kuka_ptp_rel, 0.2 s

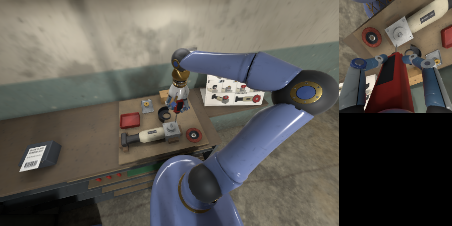R joints -101 -36 -78 115 -36 76 7, 409 -11 214, 1 1 -100, 87 48 1, 39, tips 0 -29 145, 20 13 144, -25 16 146. Torso joints 577. Base. Head -14 52. Camera 13 132 695, 60 -15 -78, -25 -97 0

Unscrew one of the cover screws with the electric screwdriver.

PTP_REL {A1 0.49, A2 0.17, A3 0.75, A4 -0.61, A5 0.43, A6 0.80, A7 -0.33}
GRIP(23.8)
